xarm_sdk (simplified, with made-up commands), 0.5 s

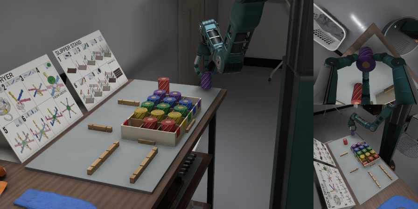R 182 -475 90, 0 0 -100, 6 100 0, 44, tips 0 -30 152, 26 15 152, -27 15 152. Base. Camera 341 1418 729, 4 -92 -39, -100 -3 -2
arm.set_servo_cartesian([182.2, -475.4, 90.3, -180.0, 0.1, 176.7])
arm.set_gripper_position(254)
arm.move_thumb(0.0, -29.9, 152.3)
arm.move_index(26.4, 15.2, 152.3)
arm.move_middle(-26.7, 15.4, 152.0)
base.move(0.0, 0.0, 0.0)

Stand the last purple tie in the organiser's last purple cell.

arm.set_servo_cartesian([202.4, -410.9, 153.1, -180.1, -0.2, 178.8])
arm.set_gripper_position(154)
arm.move_thumb(0.0, -18.8, 148.8)
arm.move_index(12.5, 6.9, 146.9)
arm.move_middle(-14.7, 8.0, 147.1)
base.move(-0.1, 0.0, 0.0)
